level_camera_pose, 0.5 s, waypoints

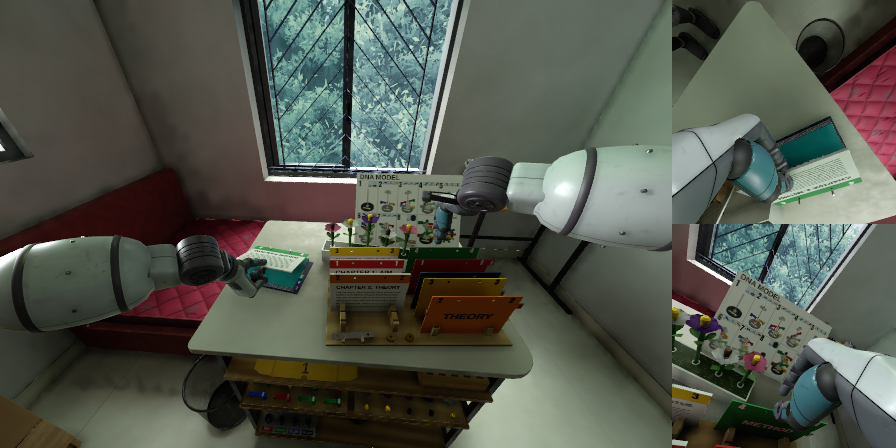R 299 373 538, 2 100 9, 26 -10 96, 2, tips 21 42 153, 24 75 155, 8 54 93. L -232 493 533, 28 28 92, -14 -93 33, 0, tips 22 -47 153, 25 -65 155, 9 -56 79. Base. Head 0 32. Camera 574, 0 53 85, 100 0 0
R575593385502600509526490596002t500500500i500500500m500500500 L442623383528528592486407533000t500500500i500500500m500500500 B500500500 E500500

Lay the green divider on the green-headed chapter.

R581597385503599510528490595003t501500500 L442624383528528592486407533000t504479492i504521491 E500501
